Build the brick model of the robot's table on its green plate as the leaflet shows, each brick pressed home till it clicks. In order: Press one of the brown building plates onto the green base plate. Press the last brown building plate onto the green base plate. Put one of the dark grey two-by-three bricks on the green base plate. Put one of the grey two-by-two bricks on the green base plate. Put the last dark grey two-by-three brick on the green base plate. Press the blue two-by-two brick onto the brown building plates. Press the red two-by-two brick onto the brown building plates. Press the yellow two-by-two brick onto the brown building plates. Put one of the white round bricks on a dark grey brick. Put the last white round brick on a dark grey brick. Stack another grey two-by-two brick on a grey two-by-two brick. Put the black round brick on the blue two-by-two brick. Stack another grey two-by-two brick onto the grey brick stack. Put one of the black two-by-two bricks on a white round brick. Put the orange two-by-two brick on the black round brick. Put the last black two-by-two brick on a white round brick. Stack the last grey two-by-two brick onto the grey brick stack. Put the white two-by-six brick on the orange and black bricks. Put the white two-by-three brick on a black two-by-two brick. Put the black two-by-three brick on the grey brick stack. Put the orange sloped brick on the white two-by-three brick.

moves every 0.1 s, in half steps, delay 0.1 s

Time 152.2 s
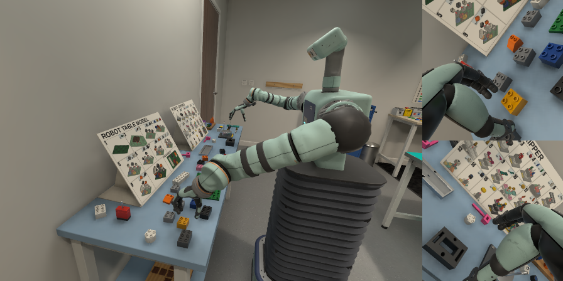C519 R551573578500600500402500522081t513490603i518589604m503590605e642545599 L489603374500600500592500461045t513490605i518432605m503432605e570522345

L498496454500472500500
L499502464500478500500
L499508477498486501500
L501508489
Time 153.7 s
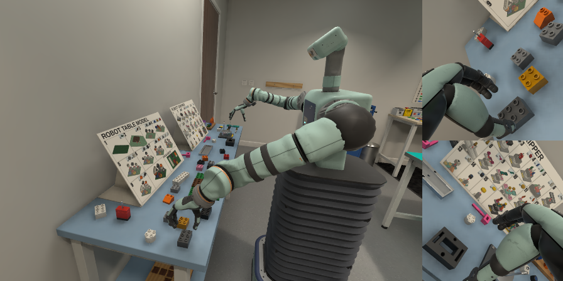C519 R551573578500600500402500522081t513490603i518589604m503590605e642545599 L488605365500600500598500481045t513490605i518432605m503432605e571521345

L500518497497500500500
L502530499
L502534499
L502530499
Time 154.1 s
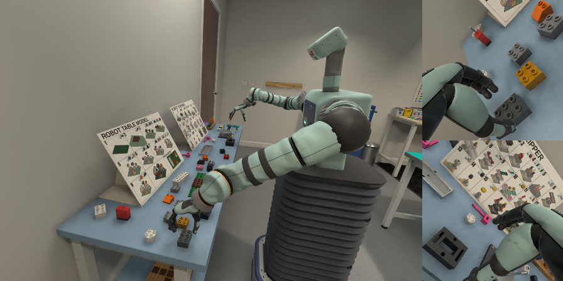C519 R551573578500600500402500522081t513490603i518589604m503590605e642545599 L488609364500600499598499481045t513490605i518432605m503432605e569523345

L503520497
L503508500
hold
L503498500
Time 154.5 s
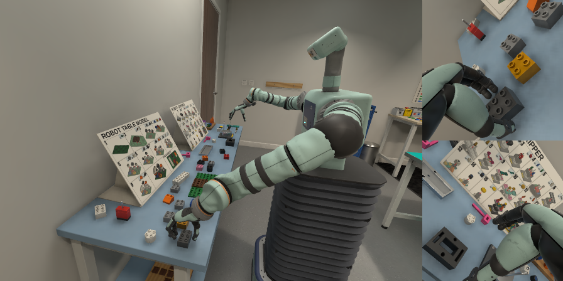C519 R550573578500600500402500522081t513490603i518589604m503590605e642545599 L488614364500600499598500481045t513490605i518432605m503432605e568526346

hold
Lt500497500i500503500m500503500
Lt500495500i500505500m500505500
Lt500495500i500505500
Lt500495500i500505500m500505500
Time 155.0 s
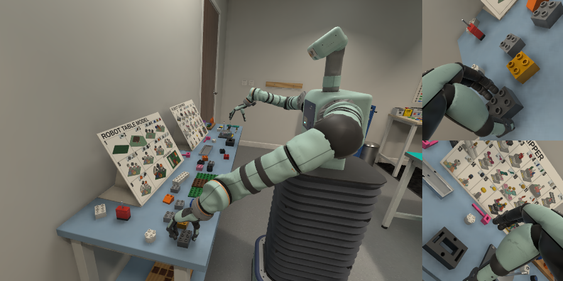C519 R551573578500600500402500522081t513490603i518589604m503590605e642545599 L488615364500600499598500481039t513487605i518435605m504435605e568526346

Lt500496500i500505500m500505500
Lt500496500i500505500m500505500
Lt500496500i500505500m500505500
Lt500501500i500505500m500502500
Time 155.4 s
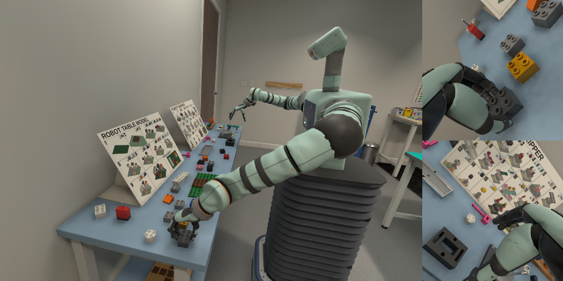C519 R551573578500600500402500522081t513490603i518589604m503590605e642545599 L488614364500600499598500481030t513483605i518440605m504440605e568526346

Lt500494499i500504499
Lt501482495i499510497m500504498
Lt502471491i499515495m500508497
Lt503470490i499517494m500509497
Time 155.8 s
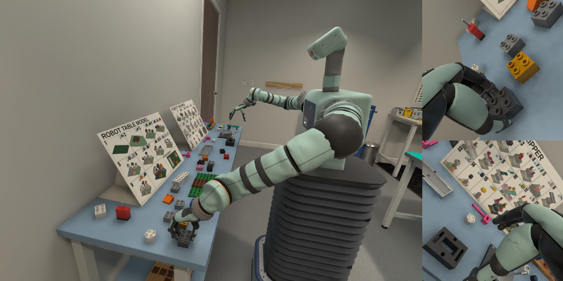C519 R551573578500600500402500522081t513490603i518589604m503590605e642545599 L488614364500600499598500481027t513481604i518442605m503441605e568526346

Lt503471490i500519494m500510497
Li500519493
Lt503471489m501511496
hold
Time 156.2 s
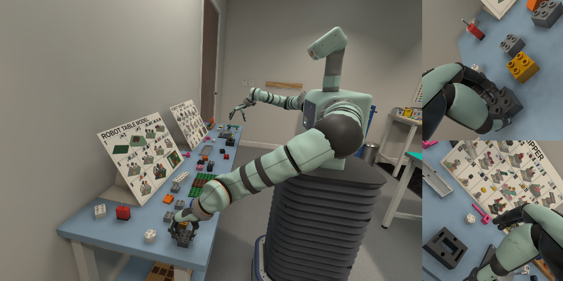C519 R551573578500600500402500522081t513490603i518589604m503590605e642545599 L488614364500600499598500481026t513480604i519443605m503442605e568526346

L503492500
L501480502500502500500
L503468503501504502500
L505456512501512502500
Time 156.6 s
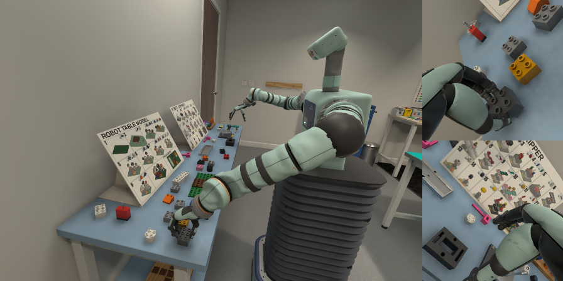C519 R550573578500600500402500522081t513490603i518589604m503590605e642545599 L488612364500600499598500480026t513480604i519443605m504442605e568525346

L508450522500520500500
L515456542500528500500
L522464560500532500500
L524476572500534500500
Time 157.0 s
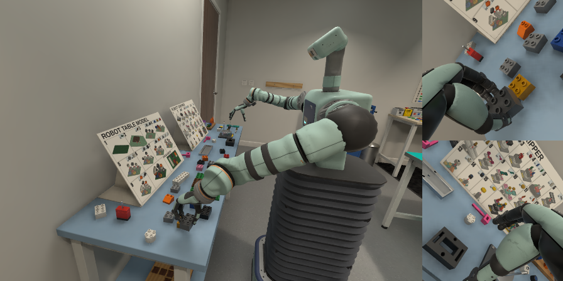C519 R551573578500600500402500522081t513490603i518589604m503590605e642545599 L490603371500600499593500464026t513480604i519443605m504442605e571521344

L525486576500534500500
L525494576502534499500
L525496576502534499500e484504509
L526498575502534499500e481504511
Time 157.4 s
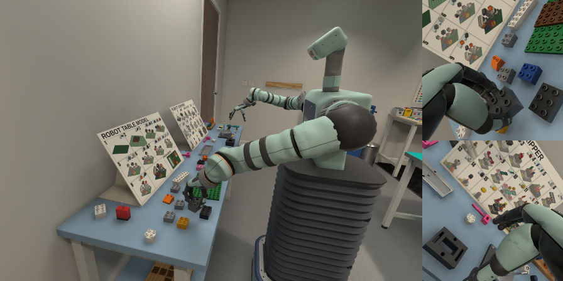C519 R551574578500600500402500522081t513490603i518589604m503590605e642545599 L495601387500600499581500441026t513480604i519443605m504442605e571521345

L526498575500534500500
L526498575500534500500t504471489
L525496576500534500500
L525496576502534499500
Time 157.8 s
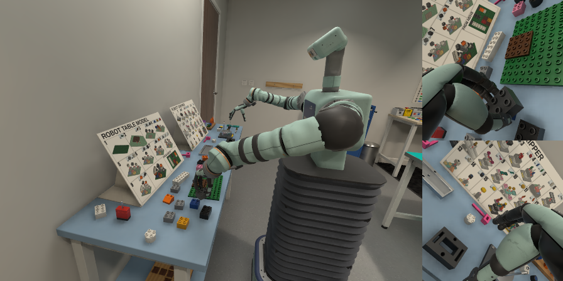C519 R551573578500600500402500522081t513490603i518589604m503590605e642545599 L500601404499600499563500422026t513480604i519443605m504442605e567522347

L526498575502534499500
L526498575500534500500
L526496575500534500500
L525496573500534500500e465514532
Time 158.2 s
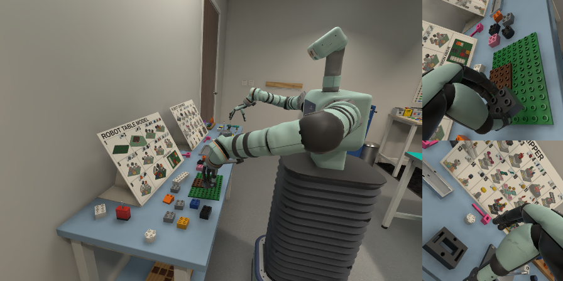C519 R551573578500600500402500522081t513490603i518589604m503590605e642545599 L506601420499600499540499408026t513480605i519443605m504442605e561526351

L524498574501534502500e463514537
L525498576503534500500
L526498575502534499500
L525500573500534500500
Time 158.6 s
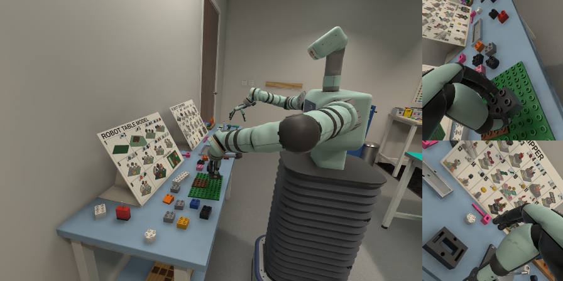C519 R551574578500600500402500522081t513490603i518589604m503590605e642545599 L511601437499600500515500401026t513480605i519443605m504442605e554529358

L524506569500532500500
L521516559500528500500
L516522544500524500500
L509526524500516500500
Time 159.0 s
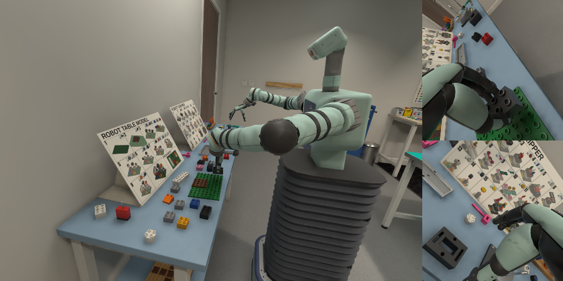C519 R551574578500600500402500522081t513490603i518589604m503590605e642545599 L515604452499600500491499400026t513480605i519443605m504442605e547535368

L506526508501508502500t505471489
L503514500
hold
L502498499500500500500
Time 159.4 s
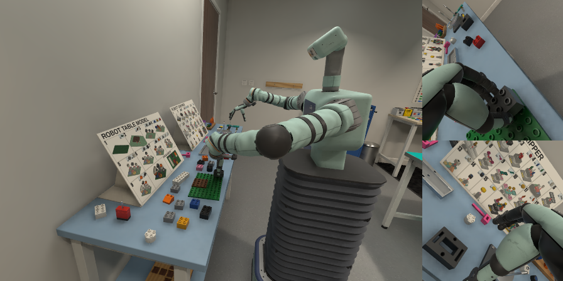C519 R551574578500600500402500521081t513490603i518589604m503590605e642545599 L516608454499600500485500401026t515481605i519443605m504442605e545540372

hold
hold
L499502498500506500500
L496508498500510503500t501471489m500509497
L499510498
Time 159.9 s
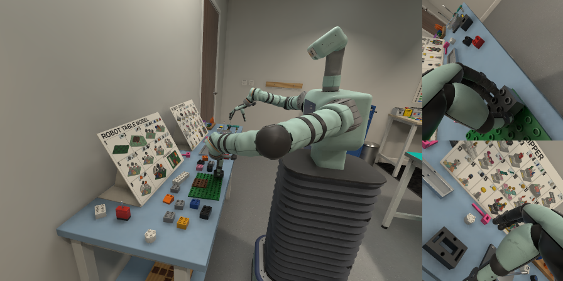C519 R551574578500600500402500522081t513490603i518589604m503590605e642545599 L516609454499600500483500401025t516481605i519443605m504443605e545540372

L500508497
L503506497
L505506496
L504502499
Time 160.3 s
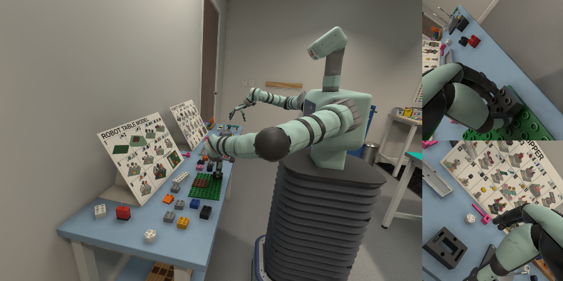C519 R551574578500600500402500522081t513490603i518589604m503590605e642545599 L515611454498600500481499402026t515481605i519443605m504442605e545542373

L503500503
L500500503
L497500500
L499500496
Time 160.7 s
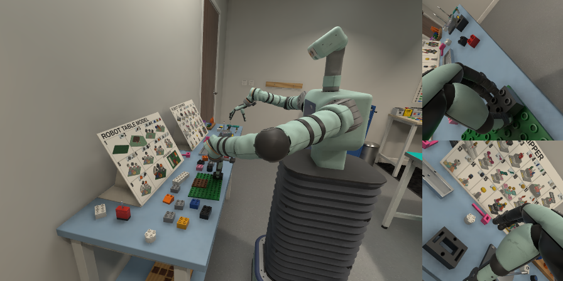C519 R551573578500600500402500521081t513490603i518589604m503590605e642545599 L515612454498600500481499402026t515481605i519443605m504442605e545543373

L500502494
L502508496
L503514497e495504507
L502518499
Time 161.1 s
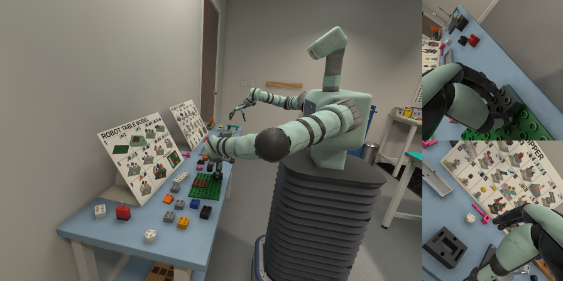C519 R551574578500600500402500522081t513490603i518589604m503590605e642545599 L515612454498600500481500402025t515480604i519442605m504442605e545543373

L502522499
hold
hold
L502506496
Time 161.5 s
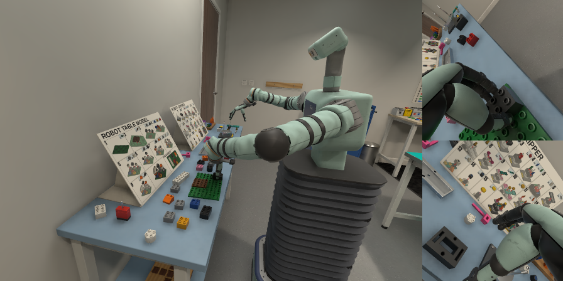C519 R551573578500600500402500521081t513490603i518589604m503590605e641545599 L515613454498600500481500402025t515481604i519443604m504443604e545543374

L502498496
L502498496
L503498497
hold
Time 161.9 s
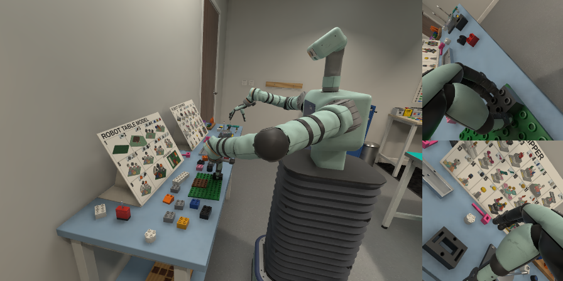C519 R550574578500600500402500522081t513490603i518589604m503590605e641545599 L515613454498600500481500402026t515481604i519443605m504443605e545543374

hold
Lt500477493i498514496m500507498
Lt500492498i499505499m500502499
Lt500501500i501500500m500499500
Li501499500m500499500
Lt500502500i501498500m500498500
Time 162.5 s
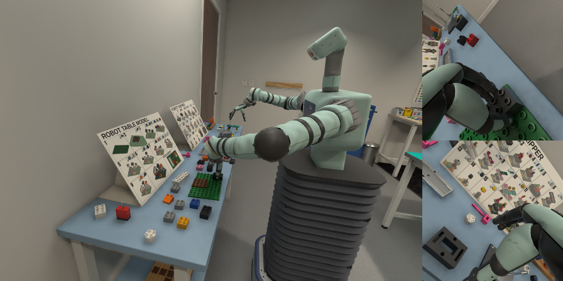C519 R551574578500600500402500522081t513490603i518589604m503590605e642545599 L515613454498600500481500402028t515482604i518442605m504442605e545542373

Lt500502500i500498500m500498500
Lt500506500i500495500m500494500
Lt499508500i499491500m500491500
Lt499506500m500493500
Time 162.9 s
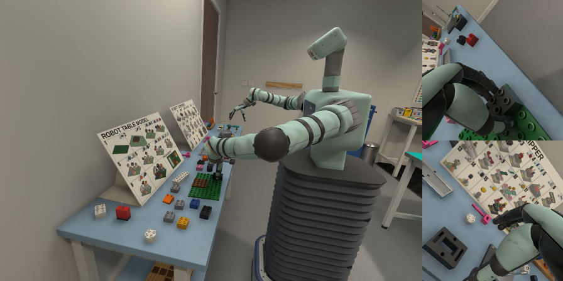C519 R551574578500600500402500521081t513490603i518589604m503590605e642545599 L515613454498600500481499402037t514487605i519437605m504437605e545543373

Lt499502500i499496500
Lt499500500
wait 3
L502494499
L502480499
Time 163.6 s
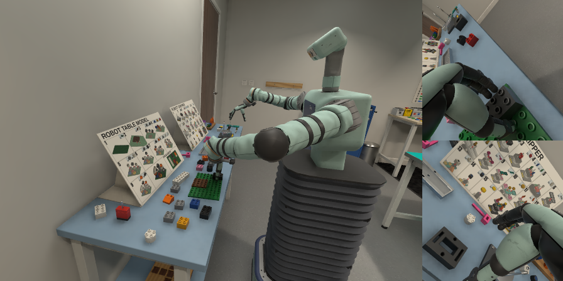C519 R551574578500600500402500522081t513490603i518589604m503590605e642545599 L515613454498600500481499402046t513490605i518432605m504432605e545542373

L501466502
L497454515500502500500
L494450536499504498500
L489460564500504497500
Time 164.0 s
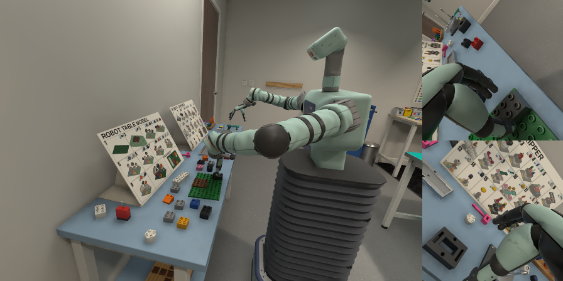C519 R551573578500600500402500522081t513490603i518589604m503590605e642545599 L515607455498600500480499402046t513490605i518432605m504432605e544539374

L483476588502504499500
L482488599502506499500
L482494599500506500500e475508600
L486500585500504500500e484508592
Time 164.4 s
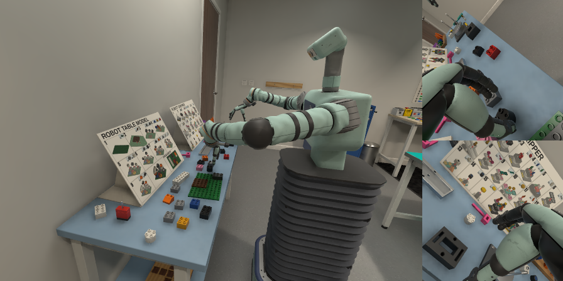C519 R550574578500600500402500522081t513490603i518589604m503590605e642545599 L511601473500600500476500403046t513490605i518432605m504432605e538539389

L489504567501504502500e494512576
L492510543
L498516523
L501512507
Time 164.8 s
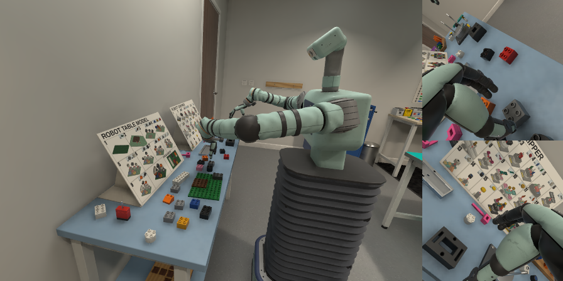C519 R551574578500600500402500522081t513490603i518589604m503590605e642545599 L508603489501600500473500404046t513490605i518432605m504432605e536541406

hold
L500498497
hold
L503498497
L502506496500502500500
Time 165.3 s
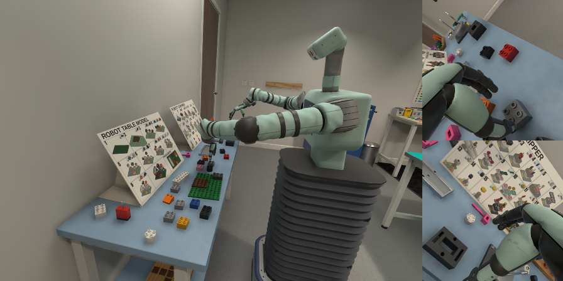C519 R551574578500600500402500522081t513490603i518589604m503590605e642545599 L508605490500600500474500404046t513490605i518432605m504432605e536543408

L501518492
L500528494
L500534497
L503530497
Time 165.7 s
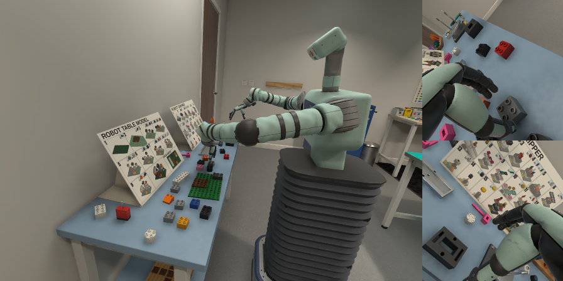C519 R551574578500600500402500522081t513490603i518589604m503590605e642545599 L508609489500600500473500404046t513490605i518432605m504432605e536546408

L503520497
hold
L502500499
hold
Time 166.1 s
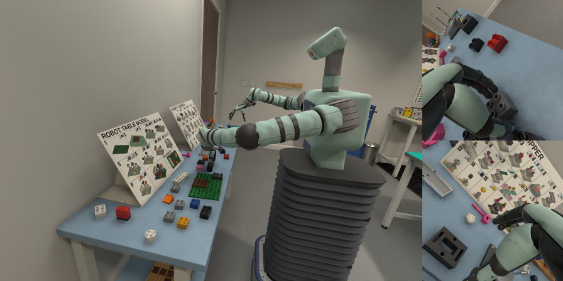C519 R551574578500600500402500522081t513490603i518589604m503590605e642545599 L508614490500600500473500404046t513490605i518432605m504432605e537549409

hold
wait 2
L502496496
hold
L502496496
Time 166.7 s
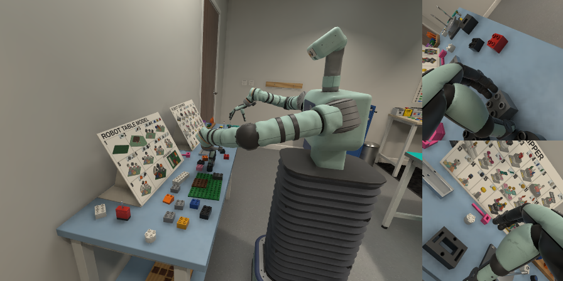C519 R551574578500600500402500522081t513490603i518589604m503590605e642545599 L508614489500600500473500404046t513490605i518432605m504432605e537549409

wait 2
Lt500497500i500503500m500502500
Lt500495500i500505500m500505500
Lt500495500i500505500
Lt499495500i500505500m500504500
Lt499496500i500505500m499504500
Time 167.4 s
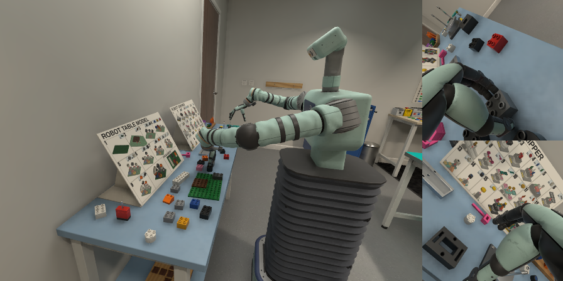C519 R551574578500600500402500522081t513490603i518589604m503590605e642545599 L508614489500600500473500404038t513487605i518436605m504436605e537549409

Lt500496500i500504500m499504500
Lt500496500i500504500m500504500
Lt500496500i500504500m500504500
Lt500499500i499500500m500499500
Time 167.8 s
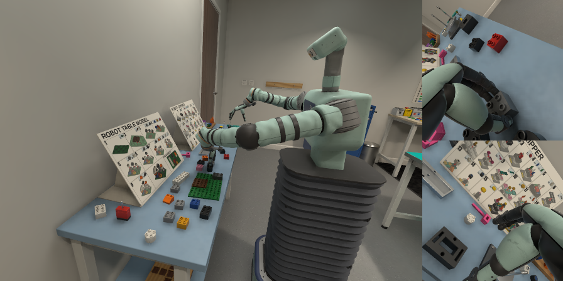C519 R551574578500600500402500522081t513490603i518589604m503590605e642545599 L508614489500600500473500404030t513483605i518441605m503440605e537549409

Lt501489497i500506498m500503499
Lt502478493i500513496m500506498
Lt503471489i500519494m500510497
L503494497t503473490
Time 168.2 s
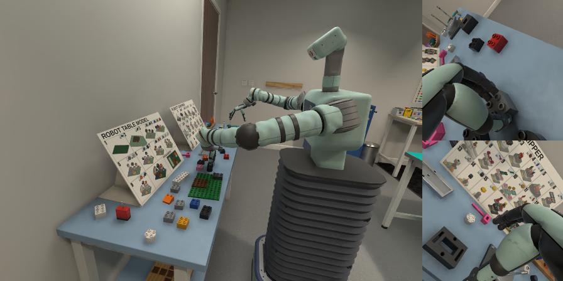C519 R551574578500600500402500522081t513490603i518589604m503590605e642545599 L508614489500600500473500404026t513480604i518441605m503440605e537549409

L503482497t503473490i499520493m501511496
L503470495
L503456482502498499500
L506448466502496499500
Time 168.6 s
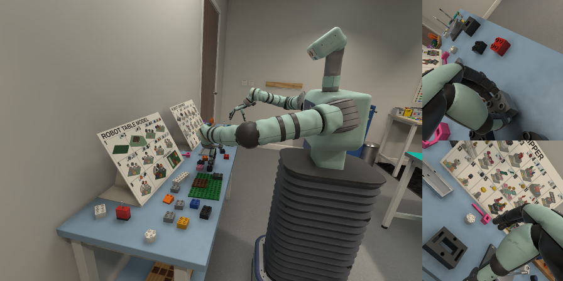C519 R551574578500600500402500521081t513490603i518589604m503590605e642545599 L508610488500600500473500404026t513480604i519442605m504441605e537547408

L509456443500496500500e498464439
L512468422500496500500
L515482409500494500500
L515492406500494497500
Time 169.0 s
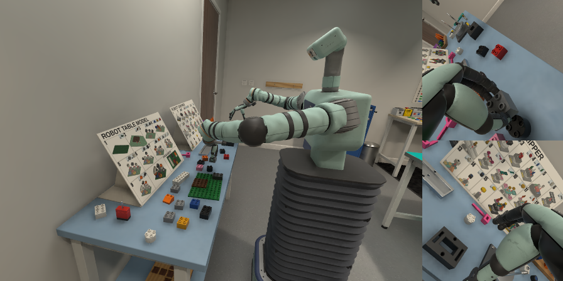C519 R551574578500600500402500521081t513490603i518589604m503590605e642545599 L510602475499600500477500403026t513480604i519442605m504441605e537540394

L515496406500494497500
L515500406499494498500
L515500406499496498500e533486430
L515500409499496498500e537484435
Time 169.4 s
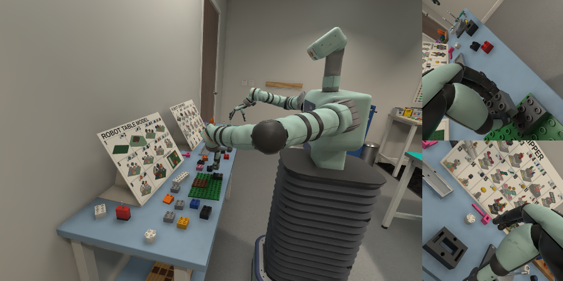C519 R551574578500600500402500521081t513490603i518589604m503590605e642545599 L513601455500600500481500402026t513480604i519442605m504441605e543538375

L513504419499496498500e534492448
L510508434500496500500e529496460
L506516458
L504518481499498498500
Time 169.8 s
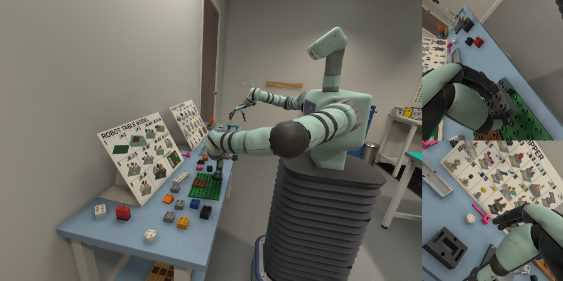C519 R551573578500600500402500521081t513490603i518589604m503590605e642545599 L515603439499600500485500401026t513480604i519442605m504441605e551535362

L504512492
hold
hold
hold
L503510500501496502500
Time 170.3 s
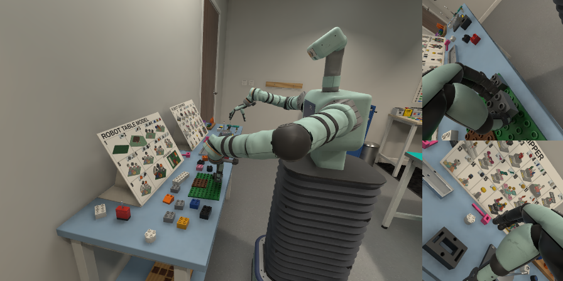C519 R550574578500600500402500522081t513490603i518589604m503590605e642545599 L515606437500600500485500401026t513480604i519442605m504441605e552536361

L501524502503492503500
L500524500503494503500
L502516499t504472490i498519494
L503510497
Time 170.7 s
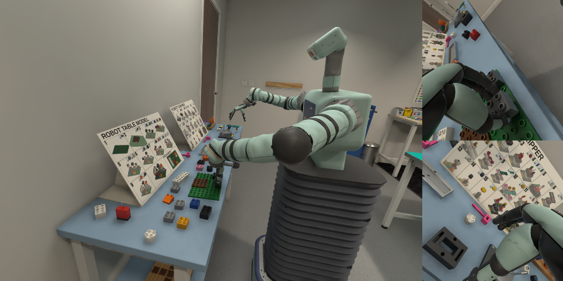C519 R551574578500600500402500521081t513490603i518589604m503590605e642545599 L515610438499600501489501401026t513480604i519442605m504441605e552538361

L503506497
L503502500
L503500503
L500500503
